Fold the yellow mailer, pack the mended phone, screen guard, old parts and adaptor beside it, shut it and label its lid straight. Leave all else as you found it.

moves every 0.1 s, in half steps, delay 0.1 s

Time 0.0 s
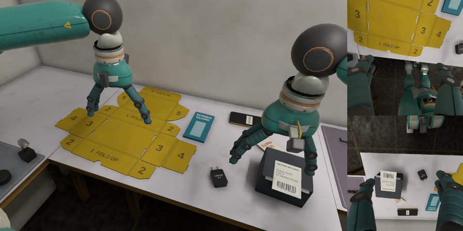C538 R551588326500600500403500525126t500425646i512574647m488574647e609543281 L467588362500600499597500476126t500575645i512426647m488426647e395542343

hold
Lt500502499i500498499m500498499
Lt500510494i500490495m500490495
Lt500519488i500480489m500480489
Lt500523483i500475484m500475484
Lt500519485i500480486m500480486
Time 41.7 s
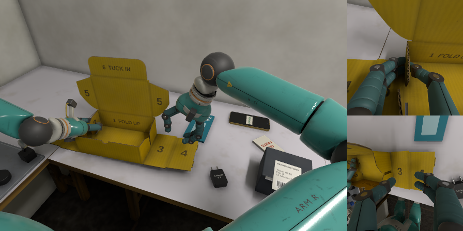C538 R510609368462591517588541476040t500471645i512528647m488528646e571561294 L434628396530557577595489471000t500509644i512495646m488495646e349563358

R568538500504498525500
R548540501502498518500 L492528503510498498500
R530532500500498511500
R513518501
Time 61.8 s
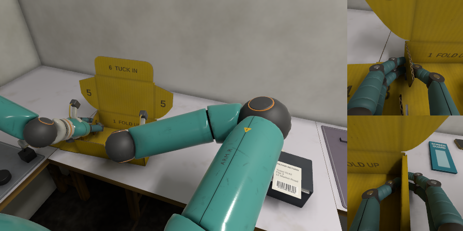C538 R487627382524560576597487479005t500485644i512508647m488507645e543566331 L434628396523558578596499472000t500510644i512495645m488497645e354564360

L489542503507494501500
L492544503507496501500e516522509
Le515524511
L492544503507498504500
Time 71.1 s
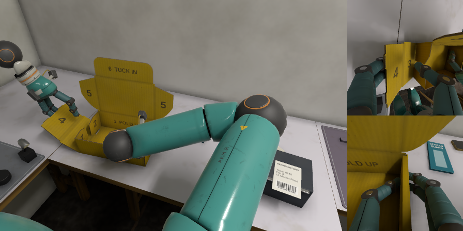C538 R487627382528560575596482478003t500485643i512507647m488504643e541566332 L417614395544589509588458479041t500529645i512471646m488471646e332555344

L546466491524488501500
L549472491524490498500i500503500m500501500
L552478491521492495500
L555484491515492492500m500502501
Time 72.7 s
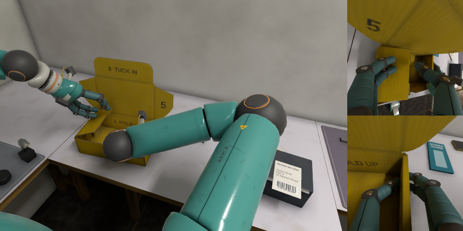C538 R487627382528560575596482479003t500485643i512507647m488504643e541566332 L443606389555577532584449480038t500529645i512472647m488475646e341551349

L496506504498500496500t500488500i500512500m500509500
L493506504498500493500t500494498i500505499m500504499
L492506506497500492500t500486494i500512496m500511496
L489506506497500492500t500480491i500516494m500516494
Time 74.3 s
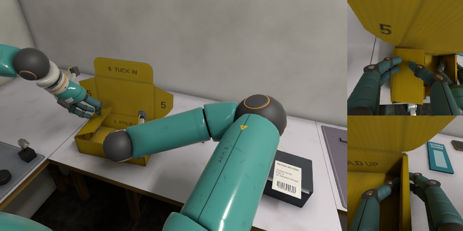C538 R487627382528560575596482478003t500485643i512507647m488504643e541566332 L438610390531587538595476478016t500516645i512485646m488481648e348546352

hold
hold
Lt500510500i500491500m500492500
L496504504t500518500i500485500m500486500
L490506505503500500500t500521500
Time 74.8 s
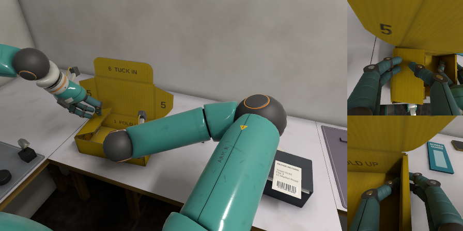C538 R487627382528560575596482479003t500485643i512507647m488504643e541566332 L438610390531587538595476478020t500519645i512482646m488481647e348546352

L487508505t500518500
L486510506503500497500t500512500
L485510508503498494500
L486516509501498482500t500503500
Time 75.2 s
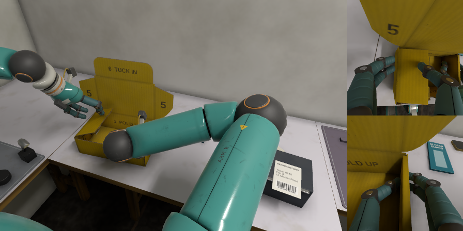C538 R487627382528560575596482479003t500485643i512507647m488504643e541566332 L435611391533586540594475478051t500539645i512470646m488470647e344548350

L490522510500498470500t500499500
L496528510503496470500t500496500
L502530507509494478500t500494500
L509534505518492498500t500493500
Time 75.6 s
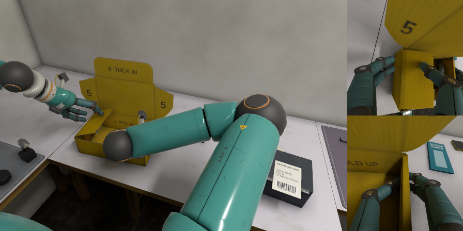C538 R487627382528560575596482479003t500485643i512507647m488504643e541566332 L434615392547577543588458479052t500540645i512470646m488470647e336555347

L513538504528490517500t500492500
L517540505528490529500t500493500e562506544
L514540508525492532500t500494500e571504544
L510534510519496529500t500496501e564502534
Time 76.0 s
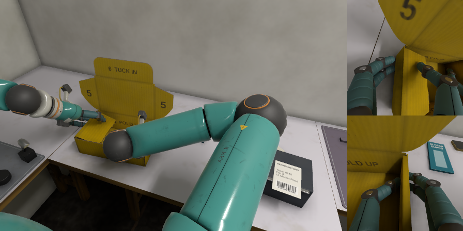C538 R487627382528560575596482479003t500485643i512507647m488504643e541566332 L436622393538573557593470478045t500532645i512470646m488470647e343556353

L506530508512498525500
L503518506506498514500
hold
hold
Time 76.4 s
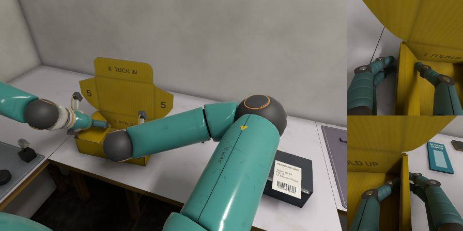C538 R487627382528560575596482479003t500485643i512507647m488504643e541566332 L437627394525571566597487477042t500529646i512470646m488470647e354557358

Lt500500499
Lt500498500i500504500m500505500
L499504504500500503500t500499500
L497504506499500504500t500499500i500505500m500505500
L499502507499500504500t500501500i500504500m500505500
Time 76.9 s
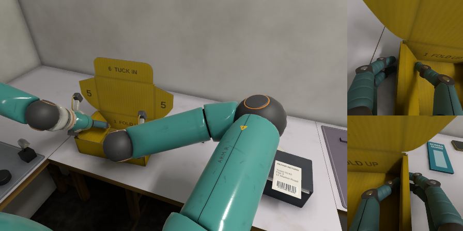C538 R487627382528560575596482479003t500485643i512507647m488504643e541566332 L437627394524571566597488477038t500529646i512474646m488474647e354557358

L499502507502500504500i500504500m500505500
L497504506502500504500i500504500m500505500
L495504506502500504500i500504500m500505500
L495504506502498504500i500504500m500506500
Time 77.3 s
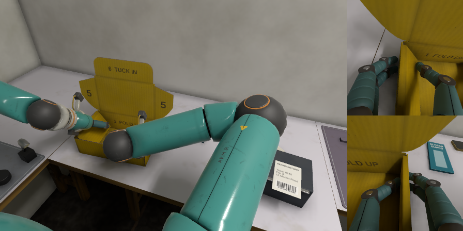C538 R487627382528560575596482479003t500485643i512507647m488504643e541566332 L436627394522571566597491477036t500531646i512478646m488479647e354557359

L495504506502498504500i500504500m500505500
L495504506502500504500t500499500i500504501m500506500
L495504506502500504500i500504501m500500499
L495504506t500499500i500505500m500499500
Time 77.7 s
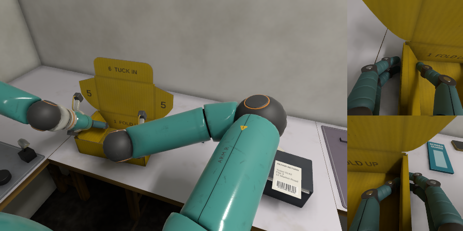C538 R487627382528560575596482479003t500485643i512507647m488504643e541566332 L435628395520571567597494477032t500532646i512482647m488484647e355557359

L493504507500500497500i500506500
L490504507495500482500i500506499
L488504508490500469500t500499500i500506500
L488504508487500461500i500506500
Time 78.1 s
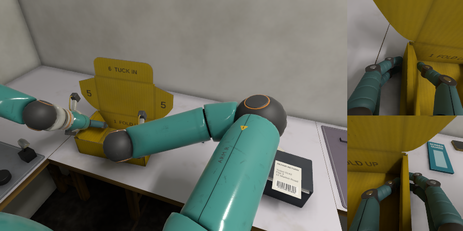C538 R487627382528560575596482479003t500485643i512507647m488504643e541566332 L434628395529571565596482477031t500534646i512489647m488483647e348559356

L488504508489500457500t500498499i500505500
L488504508489500457500t500498499i500506500e438518464
L488502508489502462500t500492498i500504498m500505498e449516466
L492500506492502473500t500481496i500510495m500512496
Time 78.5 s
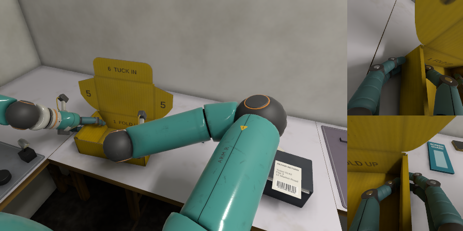C538 R487627382527560575596482479003t500485643i512506647m488504643e541566332 L432629396549564558586453480030t500536646i512495647m488483647e335564349

R506518505 L493502504497500486500t500471491i500515491m500519492
L496500504503498503500t500472490i500514491m500517492
L497500503508498518500t500472489i500514492m500516493
L499502504510498531500t500472490i500514493m500515494
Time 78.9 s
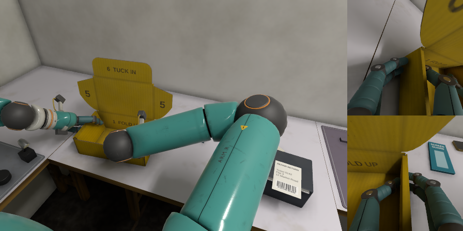C538 R487627382527560575596482479003t500485643i512506647m488504643e541566332 L432628396549564560586454479018t500530645i512498644m488491644e335564350

L500502503511496538500
L499504501513496542500i500515492m500512495e556474531
L499508501514498543500t500475491i500516491
L499516501517498543500
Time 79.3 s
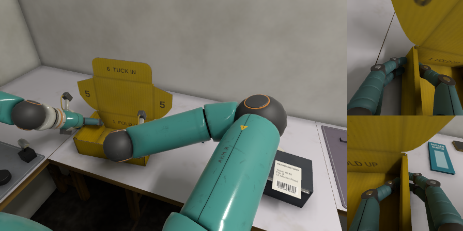C538 R487627382527560575596482479003t500484643i512506647m488504643e541566332 L433627396529568567596482477015t500527644i512496645m488493644e346559356

L499522501517498543500i500519489
L499528501518498542500i500518491m500511495
L497536503520498537500
L496540504521500528500e559518522
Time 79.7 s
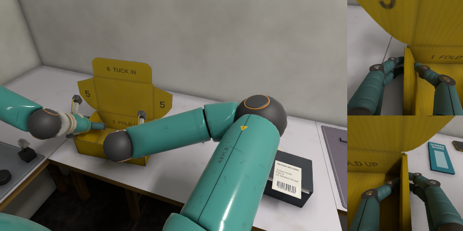C538 R487627382527560575596482479003t500484643i512506647m488504643e541566332 L434627396512561578597509478015t500525643i512492647m488493644e360559361

L492544506518502519500
hold
L490542507
hold
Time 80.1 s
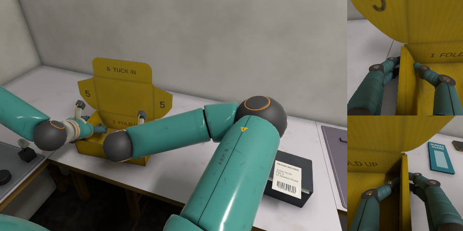C538 R487627382527560575596482479003t500484643i512506647m488504643e541567332 L434627396510555583596515478016t500524642i512490648m488493644e364560362

hold
L490538507497500509500
L493530504490498507500
L496518502482496502500
L497506500474496495500
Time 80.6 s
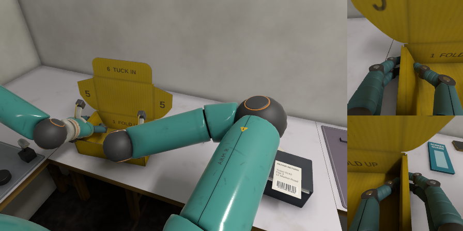C538 R487627382527560575596482479003t500484643i512506647m488504643e541567332 L434627395510559580597513479016t500524642i512490648m488492644e362558362

L496504499475500483500
L496504499482504470500i500522488m500514493
L496504499486504462500e433512476
L496504499484504461500t500478492i500519490
